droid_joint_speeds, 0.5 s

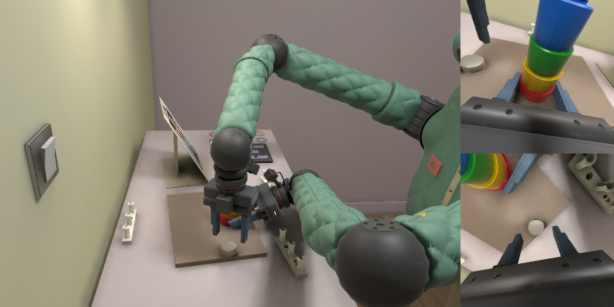R joints 112 13 -109 95 -69 76 14, 736 129 66, -1 0 -100, -88 47 0, 58. L joints 98 28 -110 129 -160 95 110, 719 2 27, 93 4 -37, 5 -100 0, 61. Torso joints 449. Camera 814 860 597, -9 -91 -41, -100 9 2

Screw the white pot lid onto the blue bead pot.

[-0.01, 0.00, 0.00, 0.01, -0.02, -0.01, -0.06, 0.47, 0.00, 0.00, 0.00, 0.00, 0.00, 0.00, 0.00, 0.50, -0.001]
